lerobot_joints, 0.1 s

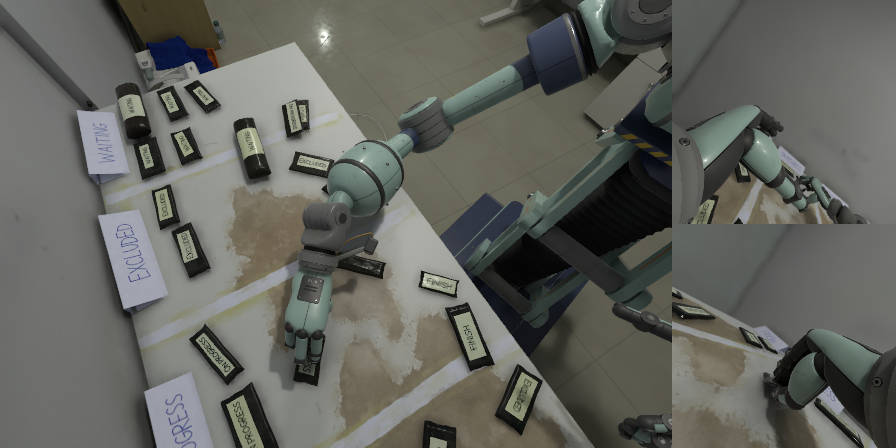R joints 36 32 -21 78 78 -39 -41, 710 -233 35, 47 34 -81, 66 48 58, 15, tips 15 27 123, 25 56 126, 6 57 125, -10 42 59. L joints 10 13 -28 146 -1 -60 91, 460 21 230, 48 -86 -17, -87 -44 -20, 96, tips 15 12 123, 21 -106 124, 4 -106 125, -13 -107 122. Torso joints 276. Camera 691 -189 577, -28 -31 -91, -74 67 0
{"right_j1.pos": 35.6, "right_j2.pos": 31.9, "right_j3.pos": -20.9, "right_j4.pos": 77.8, "right_j5.pos": 78.4, "right_j6.pos": -39.2, "right_j7.pos": -40.8, "right_grip.pos": 15, "right_thumb_x.pos": 15.4, "right_thumb_y.pos": 27.1, "right_thumb_z.pos": 123.4, "right_index_x.pos": 24.8, "right_index_y.pos": 56.2, "right_index_z.pos": 126.4, "right_middle_x.pos": 5.9, "right_middle_y.pos": 57.0, "right_middle_z.pos": 125.4, "right_ring_x.pos": -10.0, "right_ring_y.pos": 41.9, "right_ring_z.pos": 59.2, "left_j1.pos": 10.2, "left_j2.pos": 13.2, "left_j3.pos": -27.8, "left_j4.pos": 145.9, "left_j5.pos": -1.2, "left_j6.pos": -59.7, "left_j7.pos": 91.3, "left_grip.pos": 100, "left_thumb_x.pos": 15.0, "left_thumb_y.pos": 11.9, "left_thumb_z.pos": 123.1, "left_index_x.pos": 21.1, "left_index_y.pos": -105.6, "left_index_z.pos": 124.2, "left_middle_x.pos": 3.9, "left_middle_y.pos": -106.2, "left_middle_z.pos": 125.3, "left_ring_x.pos": -12.6, "left_ring_y.pos": -106.9, "left_ring_z.pos": 121.5, "t1.pos": 276.2}

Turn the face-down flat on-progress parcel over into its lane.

{"right_j1.pos": 36.1, "right_j2.pos": 31.6, "right_j3.pos": -21.1, "right_j4.pos": 77.4, "right_j5.pos": 78.1, "right_j6.pos": -39.3, "right_j7.pos": -40.6, "right_grip.pos": 57, "right_thumb_x.pos": 15.3, "right_thumb_y.pos": 10.3, "right_thumb_z.pos": 124.4, "right_index_x.pos": 23.7, "right_index_y.pos": 81.2, "right_index_z.pos": 125.2, "right_middle_x.pos": 6.2, "right_middle_y.pos": 81.4, "right_middle_z.pos": 124.9, "right_ring_x.pos": -10.1, "right_ring_y.pos": 40.4, "right_ring_z.pos": 65.6, "left_j1.pos": 10.2, "left_j2.pos": 13.2, "left_j3.pos": -27.8, "left_j4.pos": 145.9, "left_j5.pos": -1.2, "left_j6.pos": -59.8, "left_j7.pos": 91.3, "left_grip.pos": 100, "left_thumb_x.pos": 15.0, "left_thumb_y.pos": 11.9, "left_thumb_z.pos": 123.1, "left_index_x.pos": 21.1, "left_index_y.pos": -105.6, "left_index_z.pos": 124.2, "left_middle_x.pos": 3.9, "left_middle_y.pos": -106.2, "left_middle_z.pos": 125.3, "left_ring_x.pos": -12.6, "left_ring_y.pos": -106.9, "left_ring_z.pos": 121.5, "t1.pos": 276.2}
